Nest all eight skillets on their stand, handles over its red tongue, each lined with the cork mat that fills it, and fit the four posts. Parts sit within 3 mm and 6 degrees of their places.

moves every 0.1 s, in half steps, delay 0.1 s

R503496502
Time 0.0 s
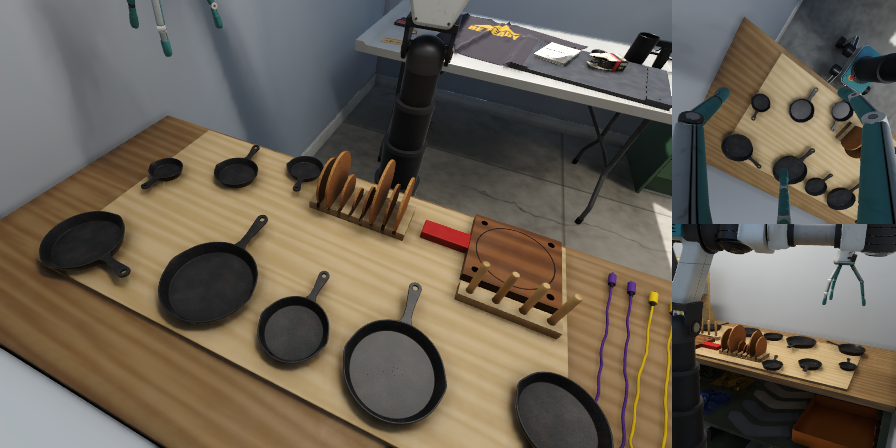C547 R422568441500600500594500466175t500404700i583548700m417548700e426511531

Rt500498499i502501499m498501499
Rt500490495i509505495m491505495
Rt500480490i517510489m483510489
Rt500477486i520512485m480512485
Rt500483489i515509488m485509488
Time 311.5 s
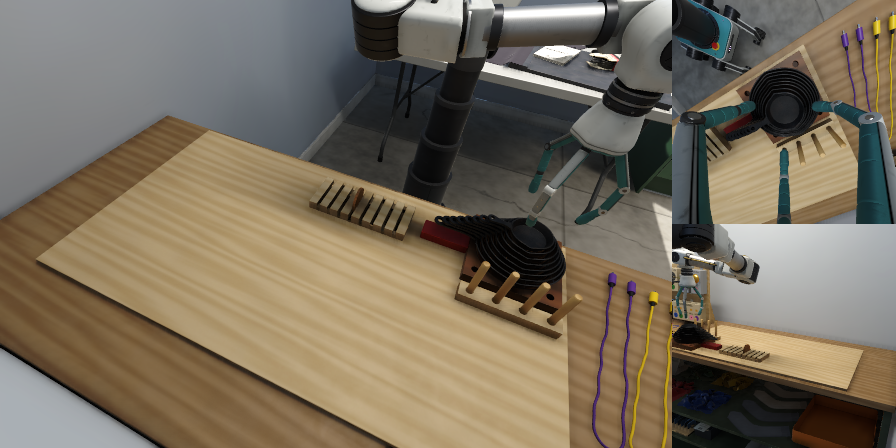C547 R604607364500600501510501400097t500444700i547527699m452528699e523545405

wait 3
R484500512t500505500i495497501m505497501
R462504520t500511500i490494501m510494501
R428510535t500512500i489494500m510494500
R399514547t500512500i490494500m510494500
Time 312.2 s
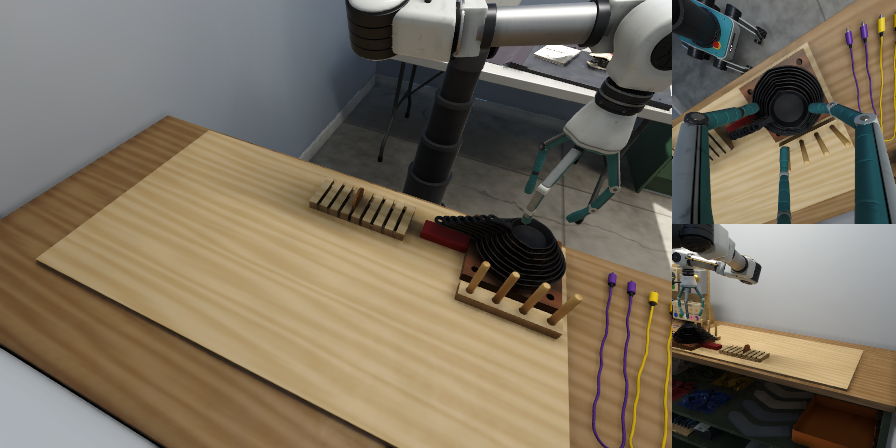C547 R599608366500600500510500400077t500455700i538522700m461523700e518545407

R379518557t500512500i489494500m510494500
R370520561t500512500i490494500m510494500
R368520564t500513500i489494500m511493500
R368520564t500502499i498499499m502499499e376472587
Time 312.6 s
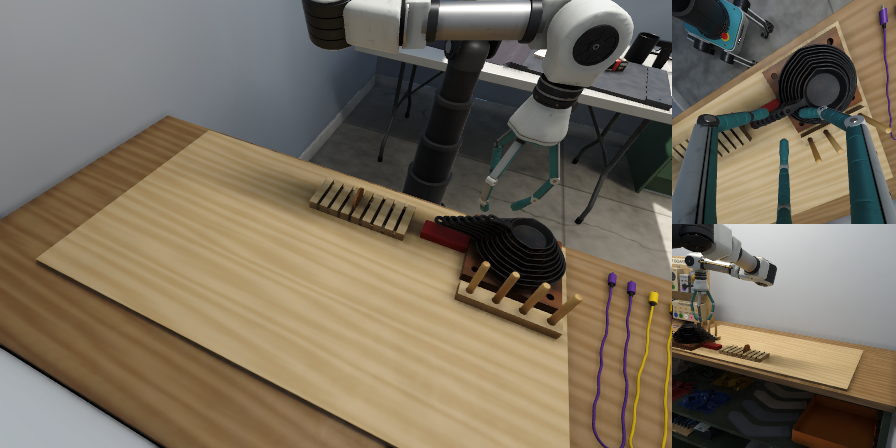C547 R576612376500600500510500400043t500473700i524514700m475514700e498545418

R368520564t500506498i493496498m508496498
R368520564t500503500i498498500m503498500
R368520564i497498501
R368520564t500502501i498499501m502499501
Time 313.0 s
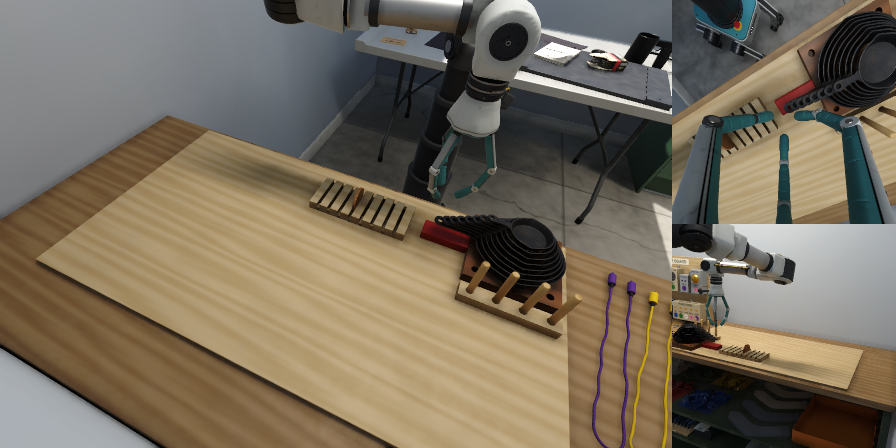C547 R557615385500600500510500400036t500475699i521512699m479512699e479539434

R369520562t500504499i495497499m506497499
R369522562t500502500i499499500m501499500
R372524562
R376528559
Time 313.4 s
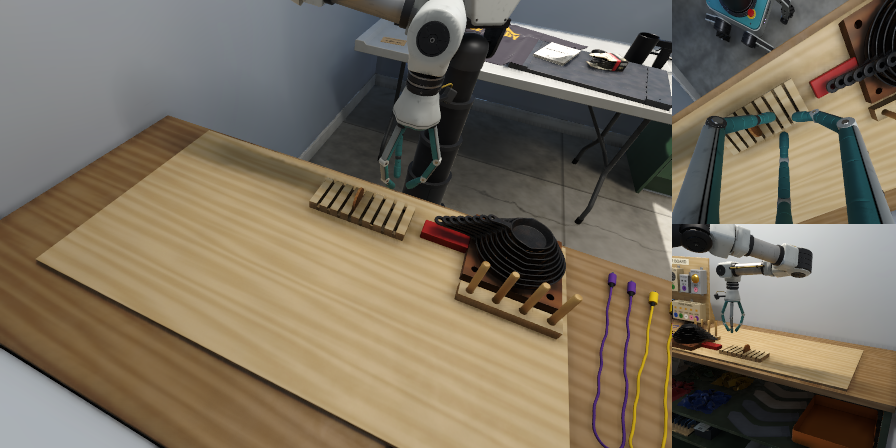C547 R535619395500600500510500400031t500478699i519511699m481511699e466529451

R399530549i501501500
R427530537
R459522521
R481512510499502502500
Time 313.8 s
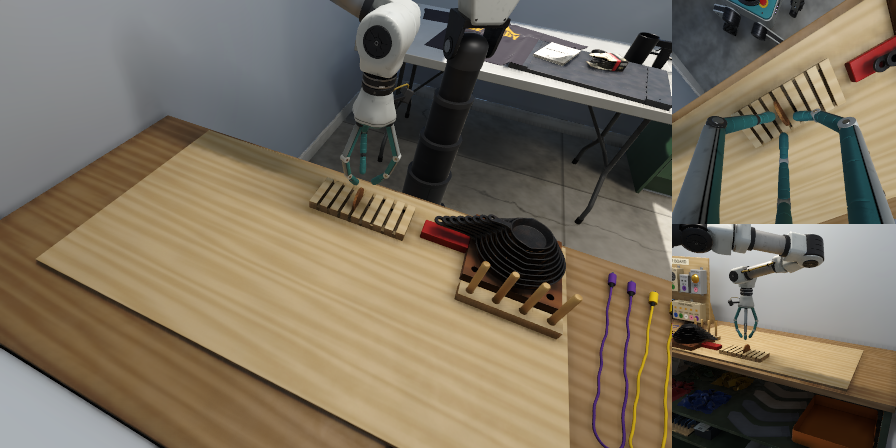C547 R521624401500600500510500400032t500478699i520511699m480511700e461520462

R495502504
hold
R503498504500500500500
hold
